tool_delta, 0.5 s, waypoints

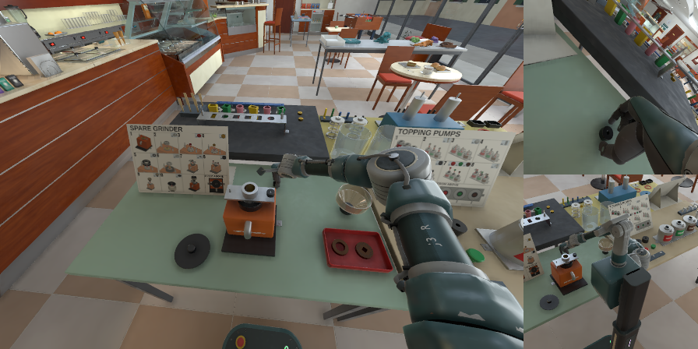R 65 618 545, -1 100 0, -17 0 99, 21, tips 15 21 124, 15 72 125, 7 43 74, -10 40 66, -21 39 60. Base. Head 6 46. Camera 636, 0 72 69, 100 0 0

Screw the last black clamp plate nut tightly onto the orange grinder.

R500500504500500500501t500500500i500499500m500501499r500500500l500500500
